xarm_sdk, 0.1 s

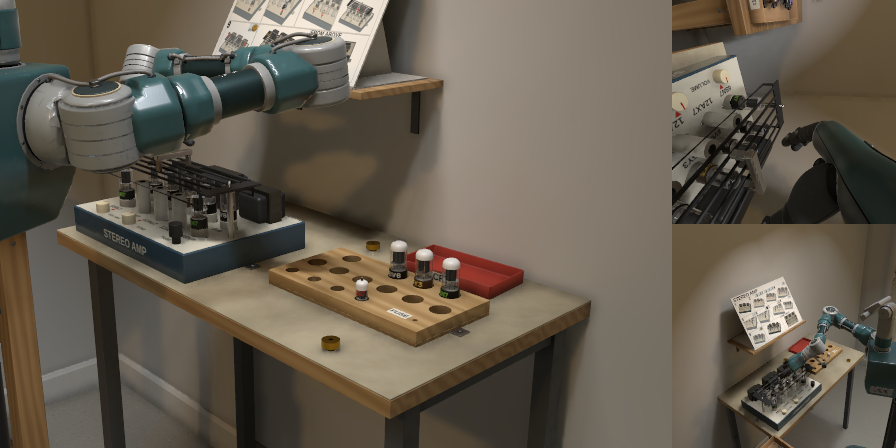R 521 47 1017, 69 -20 -69, 29 96 2, 96, tips 15 -8 124, 23 101 126, 6 105 125, -10 40 66, -21 39 59. Base. Camera -825 -877 1361, 87 38 -31, 40 -92 1
arm.set_servo_cartesian([520.9, 47.4, 1017.4, 178.7, 46.0, 161.9])
arm.set_gripper_position(850)
arm.move_thumb(15.5, -8.1, 124.1)
arm.move_index(23.3, 101.3, 125.6)
arm.move_middle(6.2, 104.5, 125.5)
arm.move_ring(-9.6, 40.1, 65.6)
arm.move_little(-21.4, 38.6, 59.2)
base.move(0.0, 0.0, 0.0)

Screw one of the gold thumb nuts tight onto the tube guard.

arm.set_servo_cartesian([522.4, 15.7, 1030.0, 178.2, 45.6, 158.5])
arm.set_gripper_position(642)
arm.move_thumb(15.4, 4.2, 124.1)
arm.move_index(23.3, 90.3, 125.6)
arm.move_middle(6.2, 92.5, 125.5)
arm.move_ring(-9.6, 40.2, 65.7)
arm.move_little(-21.2, 38.6, 59.2)
base.move(0.0, -0.1, 0.0)
